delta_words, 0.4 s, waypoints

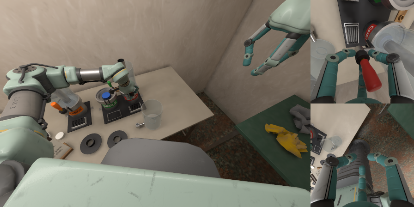R 286 174 256, 0 100 0, 50 0 -87, 32, tips 0 -24 147, 21 12 146, -21 12 146. L -159 520 461, 3 95 32, -82 -16 55, 36, tips 0 26 147, 22 -14 147, -22 -13 146. Base. Camera 1527, 0 81 59, 100 0 0

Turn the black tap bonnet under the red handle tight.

R right 1 away 1 tipaway 0 close 1i500500500m501501499 L right 3 away 1 ccw 48 open 8t500503500i503499500m497499500 B500500500
